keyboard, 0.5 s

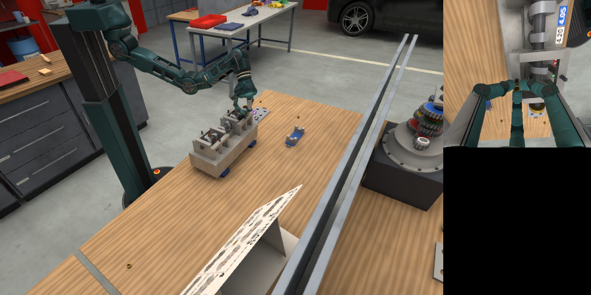R 73 600 949, 0 100 1, -32 -1 95, 8, tips 0 -13 152, 11 6 152, -10 6 152. Base. Camera 799, -4 65 76, 100 6 0

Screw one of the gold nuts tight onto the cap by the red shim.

> f11 x8
